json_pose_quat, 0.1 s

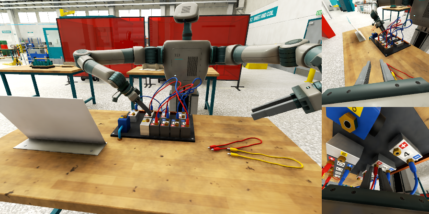R 357 -210 942, -29 56 -78, -89 -46 0, 22. L 705 234 1101, -31 -78 -55, -93 36 2, 34. Base. Camera 1271 -19 1327, -93 -12 -36, -13 99 0
{"right": {"position": [0.357, -0.210, 0.942], "rotation": [0.175, -0.807, 0.487, 0.286], "gripper": 0.022}, "left": {"position": [0.705, 0.234, 1.101], "rotation": [0.397, 0.502, -0.723, 0.261], "gripper": 0.034}, "base": [0.000, 0.000, 0.000]}

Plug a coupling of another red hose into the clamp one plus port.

{"right": {"position": [0.358, -0.212, 0.947], "rotation": [0.175, -0.807, 0.487, 0.284]}, "left": {"position": [0.704, 0.235, 1.101], "rotation": [0.398, 0.501, -0.723, 0.261]}}
